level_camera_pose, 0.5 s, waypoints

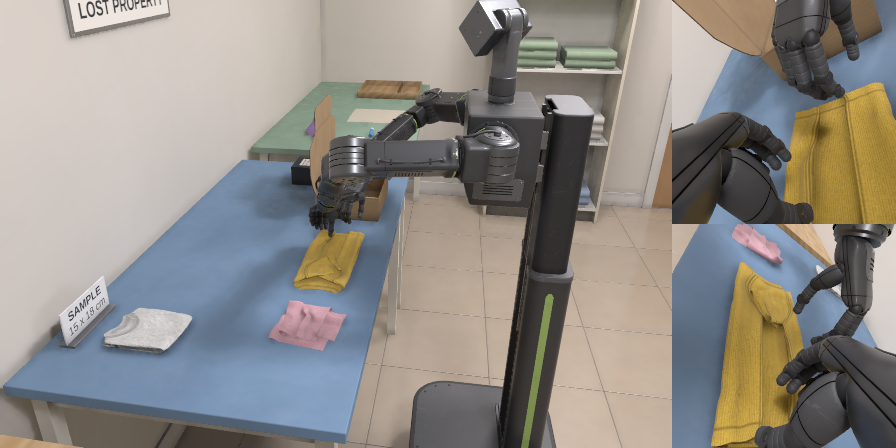R 48 745 1635, -1 100 -1, -67 -1 -74, 41, tips 13 13 104, 17 66 105, 3 67 105, -10 67 102, -23 68 92. L -34 736 1533, 0 100 0, 33 0 -94, 42, tips 13 -12 104, 17 -66 105, 3 -66 105, -11 -67 102, -23 -69 91. Base. Camera 821, 0 42 91, 100 1 0
R512686659499600499433499426041t500500500i500500500m500500500r500500500l500500500 L492684633500600500533500406042t500500500i500500500m500500500r500500500l500500500 B500500500

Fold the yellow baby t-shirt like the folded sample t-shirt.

R514692656500600498480498402041t500499500i500499500 L490692658500600501484501401042
